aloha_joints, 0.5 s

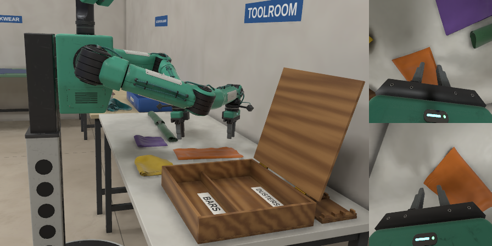R joints 72 8 -77 59 68 -91 -89, 712 -24 921, 0 -4 -100, -67 -74 3, 34. L joints 85 22 -105 112 73 -72 60, 472 7 920, 8 -7 -99, 57 82 -1, 32. Torso joints 703. Base. Camera 31 -1516 1378, 28 93 -24, 96 -28 4
[1.478, 0.377, -1.838, 1.960, 1.276, -1.262, 1.044, 0.29, 1.259, 0.132, -1.351, 1.022, 1.186, -1.586, -1.547, 0.31, 0.703, 0.000, 0.000, 0.000]

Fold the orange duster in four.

[1.493, 0.282, -1.841, 1.824, 1.380, -1.266, 0.623, 0.39, 1.212, 0.211, -1.295, 1.120, 1.161, -1.593, -1.193, 0.39, 0.704, 0.000, 0.000, 0.000]
